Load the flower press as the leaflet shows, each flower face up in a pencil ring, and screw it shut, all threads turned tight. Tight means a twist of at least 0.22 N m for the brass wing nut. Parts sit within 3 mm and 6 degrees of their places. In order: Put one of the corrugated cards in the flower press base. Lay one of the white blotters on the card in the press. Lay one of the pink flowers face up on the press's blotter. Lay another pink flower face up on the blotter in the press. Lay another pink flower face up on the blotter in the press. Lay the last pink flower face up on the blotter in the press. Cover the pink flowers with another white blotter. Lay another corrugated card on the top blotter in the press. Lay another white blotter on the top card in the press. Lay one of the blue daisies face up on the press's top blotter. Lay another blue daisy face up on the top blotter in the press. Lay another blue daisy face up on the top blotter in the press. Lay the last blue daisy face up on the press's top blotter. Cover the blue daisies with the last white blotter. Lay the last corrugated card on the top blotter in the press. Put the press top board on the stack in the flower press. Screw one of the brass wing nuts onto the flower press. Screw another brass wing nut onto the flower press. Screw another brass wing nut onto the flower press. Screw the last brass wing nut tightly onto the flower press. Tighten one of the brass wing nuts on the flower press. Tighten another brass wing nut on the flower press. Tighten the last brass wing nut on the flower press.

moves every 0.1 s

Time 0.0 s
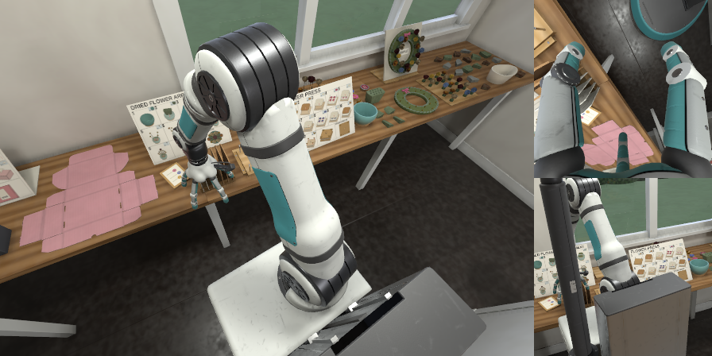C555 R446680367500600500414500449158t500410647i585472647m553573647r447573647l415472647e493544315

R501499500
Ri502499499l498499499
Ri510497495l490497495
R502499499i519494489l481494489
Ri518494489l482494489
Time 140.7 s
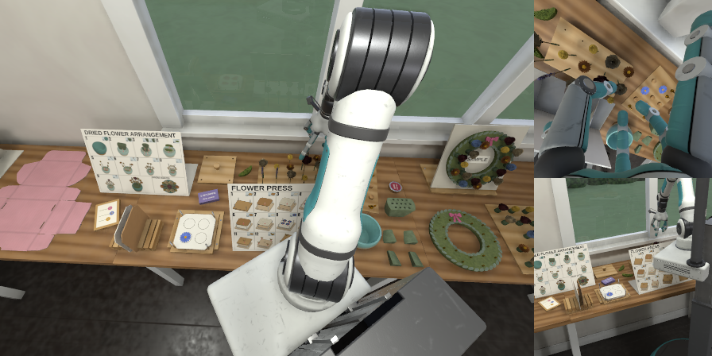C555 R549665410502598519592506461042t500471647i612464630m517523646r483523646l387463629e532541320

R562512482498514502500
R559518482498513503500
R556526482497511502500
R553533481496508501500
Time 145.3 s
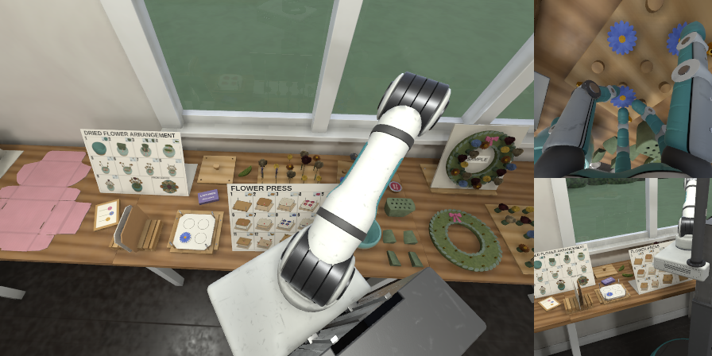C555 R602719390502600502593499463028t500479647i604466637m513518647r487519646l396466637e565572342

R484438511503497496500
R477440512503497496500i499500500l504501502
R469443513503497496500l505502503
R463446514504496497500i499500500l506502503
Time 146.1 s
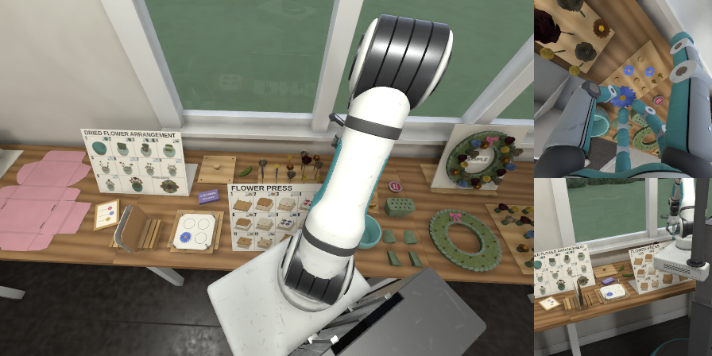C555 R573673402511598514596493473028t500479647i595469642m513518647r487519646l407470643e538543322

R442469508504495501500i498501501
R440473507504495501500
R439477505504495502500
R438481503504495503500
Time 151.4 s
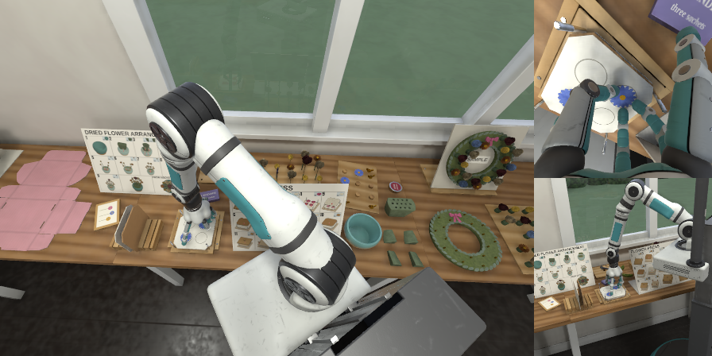C555 R433726351501600500596499472032t500476646i604466637m514519646r486520646l397466637e466570326

Ri511496491l488496491
R501497500t500499500m501501500r499501500
R501485499t500498500i503499497m501502500r498502500
R500471500500502501500t500499500
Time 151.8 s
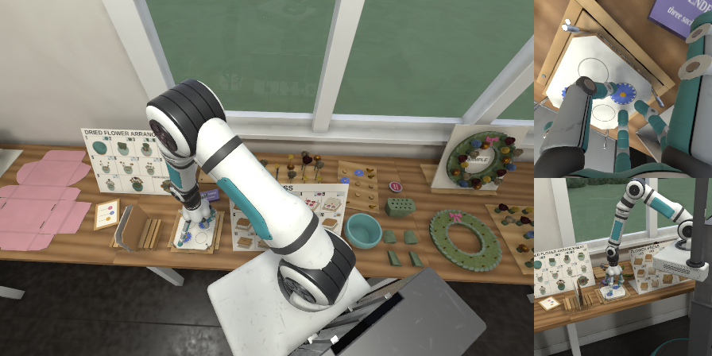C555 R433722351500600500596500472039t500472647i612463630m516522647r484522646l387463629e467568325

R501457507499508503500
R503450518498515504500m501501500
R508452532498521505500
R513458544498524506500
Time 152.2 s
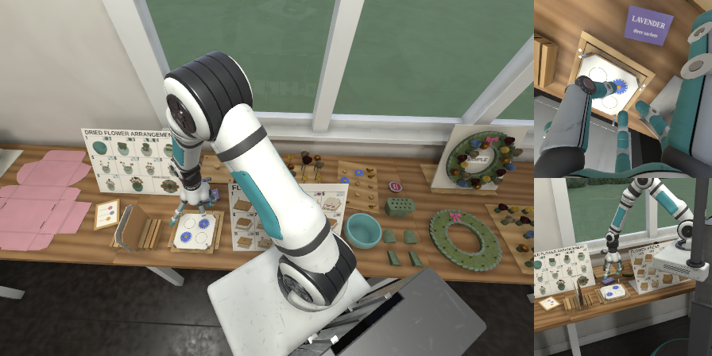C555 R435702362493600499586505449042t500471647i612463629m517523647r483524646l387463629e478555323

R518465550499524506500
R522469552501523505500
R525471551503519505500
R530472549504514504500
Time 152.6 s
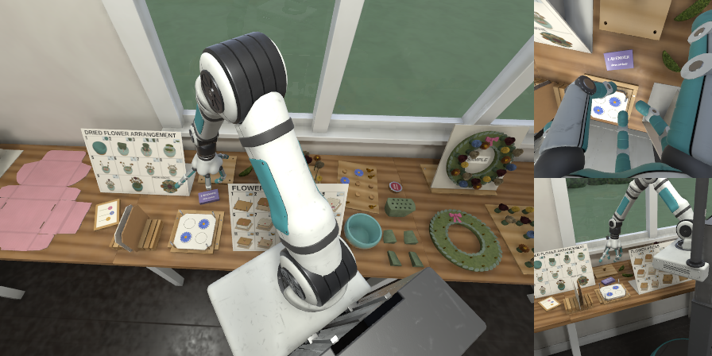C555 R444689384485599504566513426042t500471647i612463629m517524647r483524646l387463629e491550326

R536473545506506502500
R542475540506498500500
R550477531505490497500
R556480524503485495500
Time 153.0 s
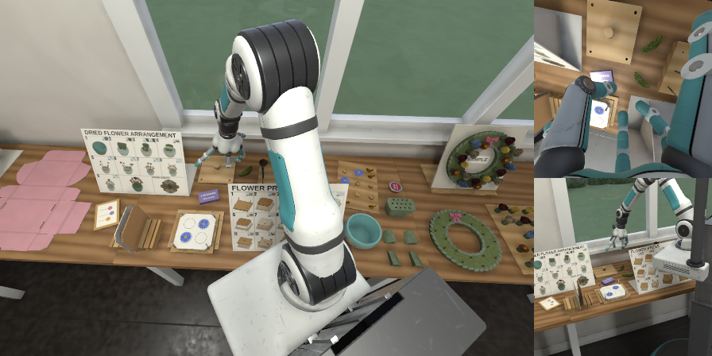C555 R463678400486598510570517431042t500471647i612463629m517524647r483524646l387463629e501547326

R560484518500484495500
R561486515498485496500
R562488512496488497500
R563490509495490498500
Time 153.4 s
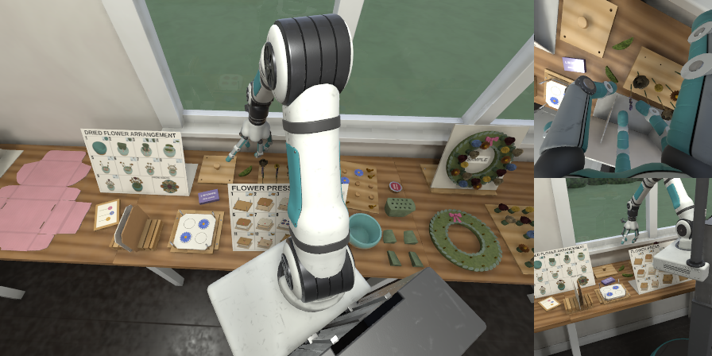C555 R490673406489599504584512447042t500471647i612463629m517524647r483524646l387463629e512545327

R564491507495491499500
R564492505495493500500
R565493502495495501500
R565495500495496502500
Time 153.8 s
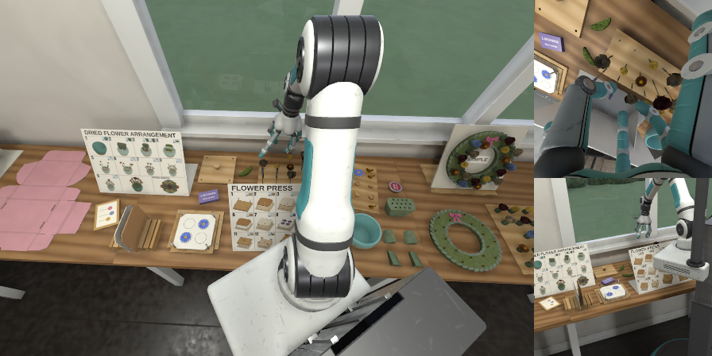C555 R517670407487599495589509455042t500471647i612463629m517524647r483524646l387463629e522546329

R565497499496496503500
R564498497497497504500
R564501495497499504500
R564504493498500503500
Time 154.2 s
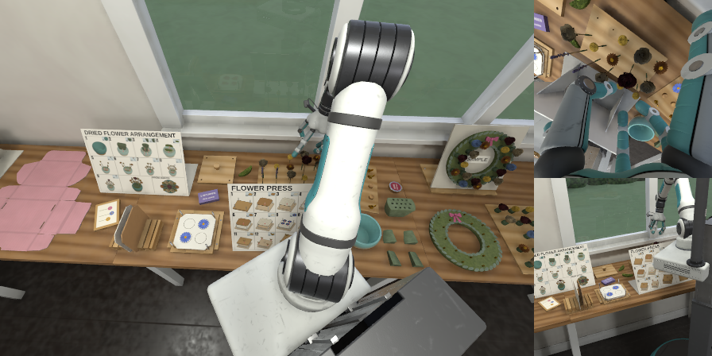C555 R545670406481598490589513457042t500471647i612463629m517524647r483524646l387463629e534548332

R563509492499500503500
R561513491500500502500
R559520490500501501500
R556526491
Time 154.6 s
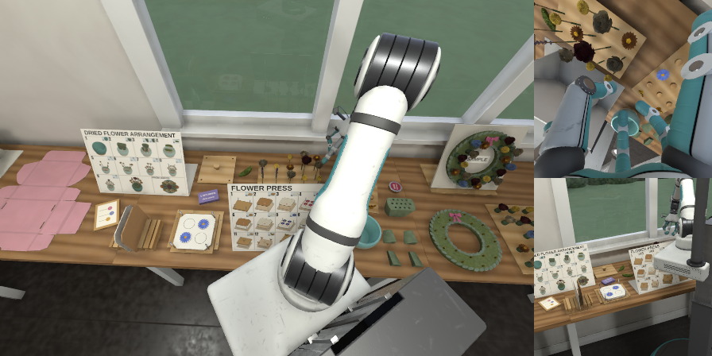C555 R571677402477597489588516456042t500471647i612463629m517524647r483524646l387463629e547554335

R552534493502501498500
R546541495502501495500
R536549498502500493500
R526554503503498491500
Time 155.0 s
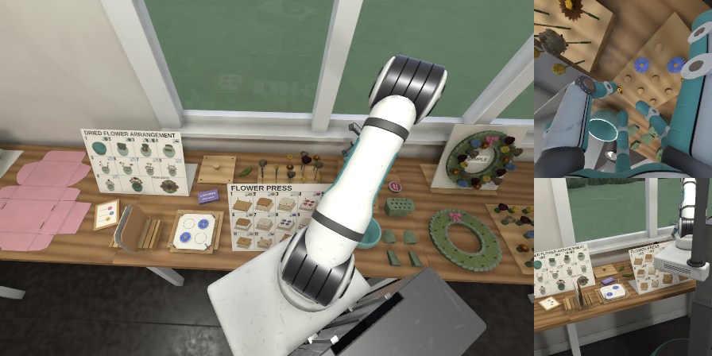C555 R590697401483598492589512456042t500471647i612463629m517524647r483524646l387463629e559566341

R515558508505497489500
R504558512505496489500
R495551514505495490500
R491539513505495492500
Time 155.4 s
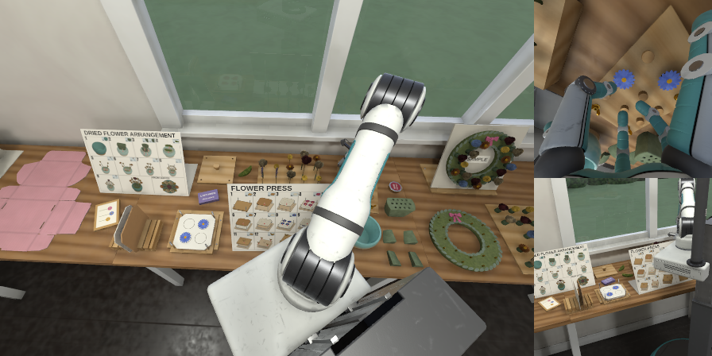C555 R592720406497600497593502463042t500471647i612463629m517524647r483524646l387463629e561579349

R492521508504497495500
R496506503
R498499500
hold
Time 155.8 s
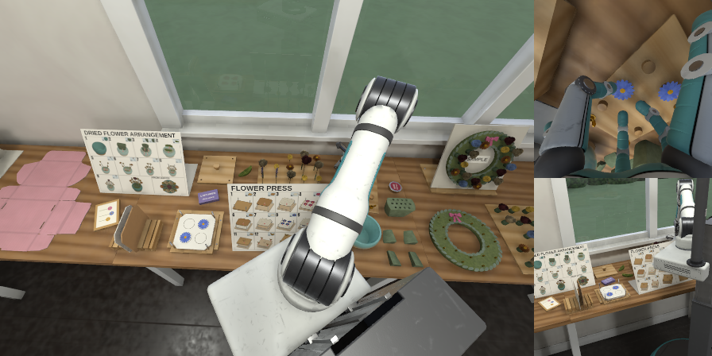C555 R591724408500600500593500464042t500471647i612463629m517524647r483524646l387463629e560582351

hold
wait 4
R499499498
hold
hold
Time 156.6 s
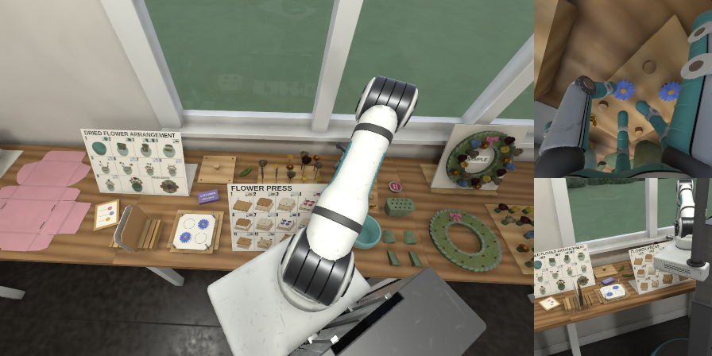C555 R591724408500600500593500464042t500471647i612463629m517524647r483524646l387463629e560582351

hold
R500505498
R500510498501500500500
R500513498
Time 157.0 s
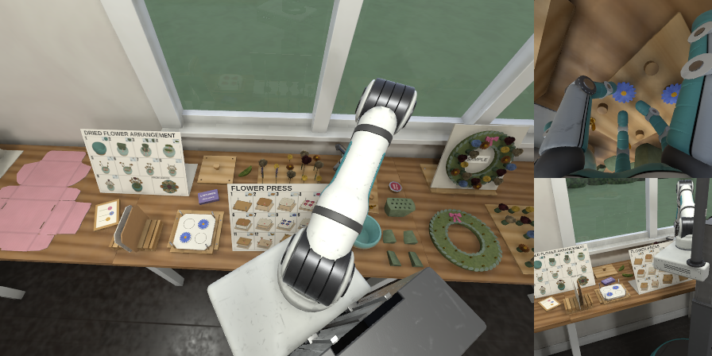C555 R591727408500600500593500464042t500471647i612463629m517524647r483524646l387463629e560583352

R500511499
R500506499
hold
hold
R499500499t500502500m499498500r501499500
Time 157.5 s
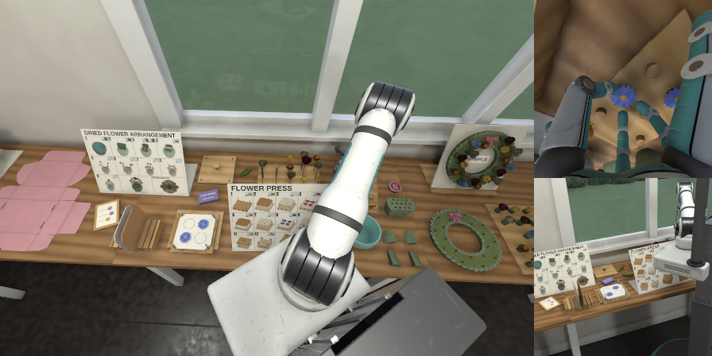C555 R591730408500600500593500464042t500471647i612463629m517524647r483524646l387463629e561586353

R499501499t500505500m497496500r503496500
Rt500508500m495493500r505494500
Rt500505500m497496500r506492500
Rt500505500m496495500r503496500
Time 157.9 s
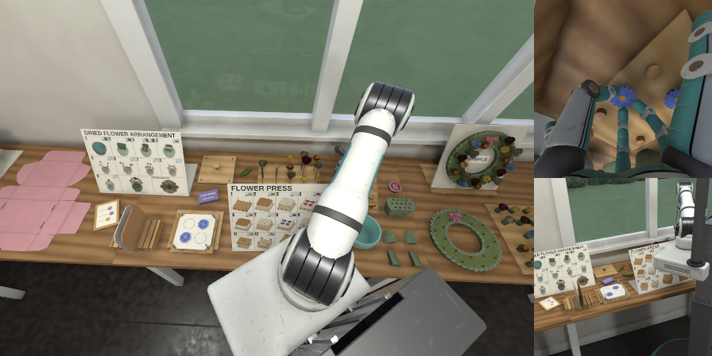C555 R591730408500600500593500464030t500478647i612463629m514519647r486519647l387463629e561586353

Rt500502500m498498500r500499500
R500500499t500504498i499500501m498497498r501498498l501500501
R500498499t500506497i495502504m497496497r503496498l504501504
R501487497498500500500i494502505r503496498l506502505
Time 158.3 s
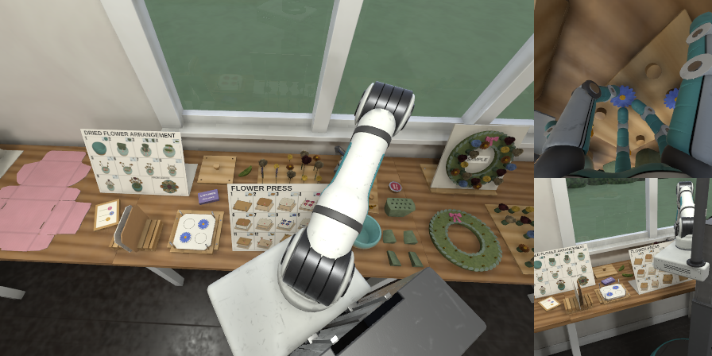C555 R591729408500600500593500464028t500478647i610464631m513518647r487518647l389464631e561586353

R502472494496499499500t500505497i494502505r502497498l507502506
R503456490491498497500t500504498i495502504m498497498r502498498l505502504
R503445486487498496500i495502504r502497498l505502504
R497440487486500495500t500505498i495502504m497496498
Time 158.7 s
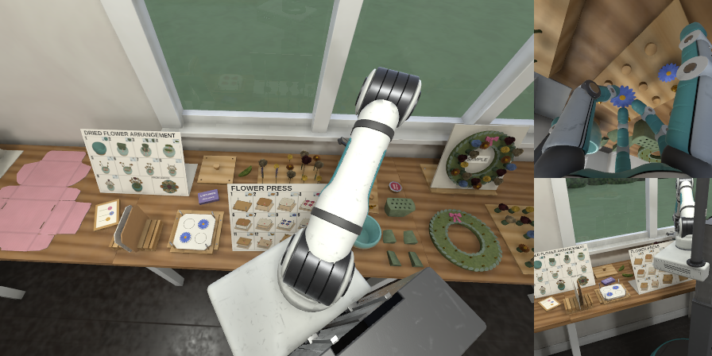C555 R592710403504599486594491467028t500478647i604467636m513518647r487518646l396466637e558576349

R489439489487501494500i495501504l504502503
R478441494489502494500t500506497i494502504r503496498l504501503
R469444497492503495500i493502504l504501503
R459451499495503495500
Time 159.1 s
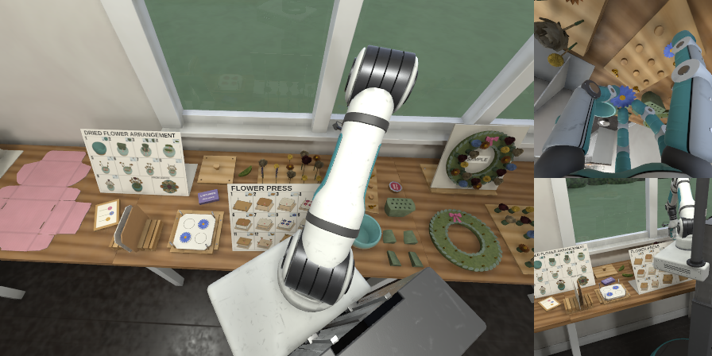C555 R582685401512596473592479466028t500479647i596469641m513518647r487518646l400468640e547563344

R452458501497503496500i496501502l501500500
R446466502499503498500
R442472503501503499500
R439479503502502500500l503501502
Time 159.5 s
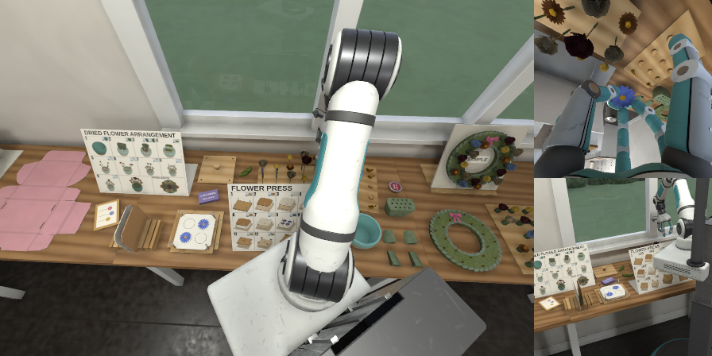C555 R562673402515595472589475463028t500479647i594469642m513518647r487518647l401468640e535554338

R438485503503501502500
R438490502505500503500
R438495500505500503500
R437499499505500503500
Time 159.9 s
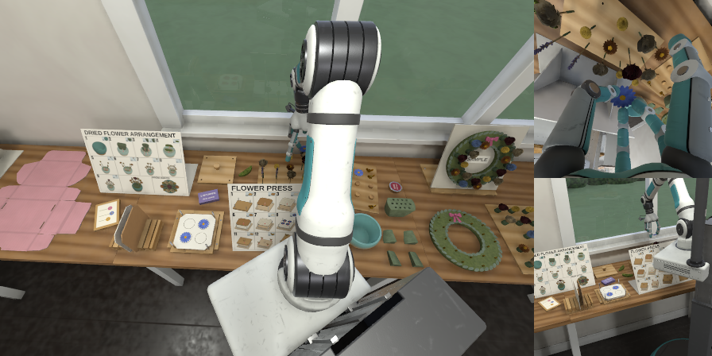C555 R535668404512597478590480461028t500479646i594469642m513518647r487518647l404469642e524549334

R437503500506500504500
R437506498506499505500
R438509497505498505500
R439512495505498505500
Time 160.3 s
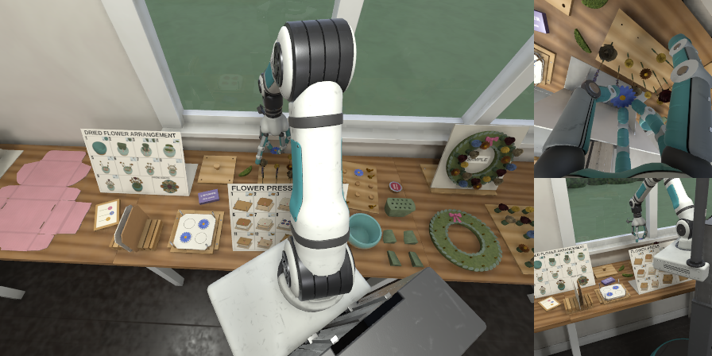C555 R504672404507599487592489461028t500479646i594469642m513518647r487518647l405469642e515548332

R440515494505498504500
R441517491505497504500
R442520488505496504500
R443522485505496503500
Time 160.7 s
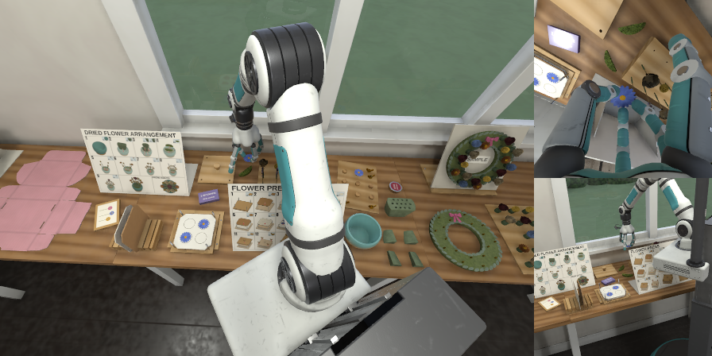C555 R478680400503600494594495465028t500479646i594469642m513518647r487518647l405469642e505549332

R445523482504496503500
R448525477503495502500
R450526473502495501500
R453526468501496501500
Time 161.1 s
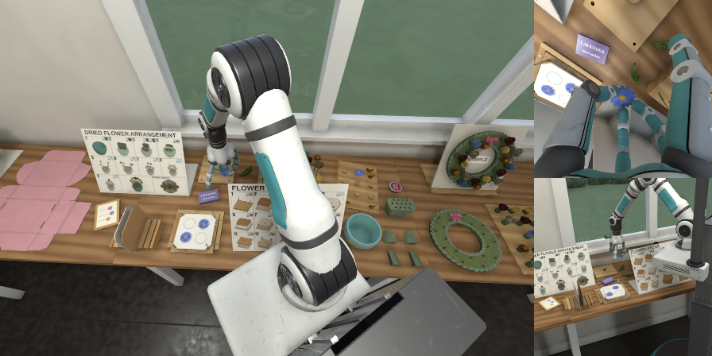C555 R455691390502600498596498472028t500479646i594469642m513518647r487518647l405469642e493554331

R455526465501496501500
R459526462500497500500
R461527459500498500500
R463527458500499500500
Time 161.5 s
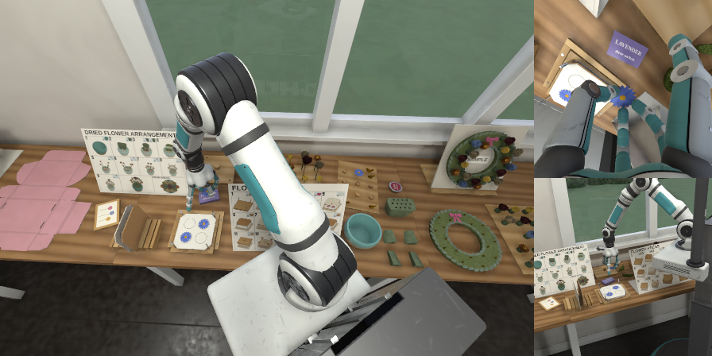C555 R436703373503600499597497475028t500479646i594469642m513518647r487518647l405469642e480559329

R465528457
R467530459500501501500
R470531463501502502500
R476527470501502503500
